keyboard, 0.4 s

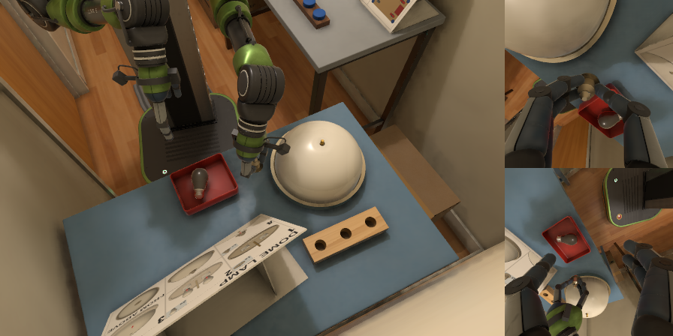R -216 645 481, 0 100 0, -3 0 100, 100, tips 0 -59 146, 12 58 147, -12 58 147. L -33 770 415, 3 100 6, -39 7 -92, 14, tips 0 15 144, 12 -15 146, -12 -17 146. Base. Camera 868, -5 89 46, 100 5 0

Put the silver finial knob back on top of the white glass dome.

R> r35 L> r35 x14 thumb 0 -3 -3 index 0 3 -2 middle 0 3 -2
